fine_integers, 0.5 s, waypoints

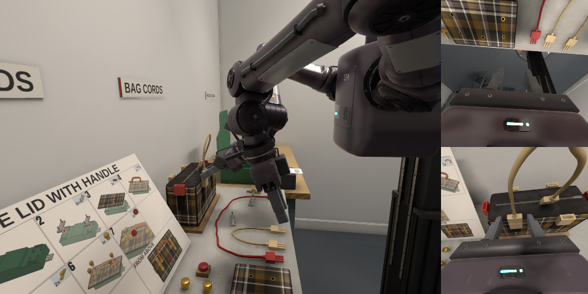R 536 26 173, 84 0 -54, 0 -100 0, 54. L 314 259 172, -34 0 -94, -1 -100 0, 46. Base. Camera 344 735 410, 20 -96 -21, -98 -20 -3
53623,2619,17277,-27542,85,-15059,5382,31382,25932,17167,-30931,208,5468,4591,0,0,0

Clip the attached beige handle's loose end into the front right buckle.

51264,1247,18478,-27191,21,-15612,5382,31377,25915,17151,-30931,212,5465,4591,-30,-1,-3
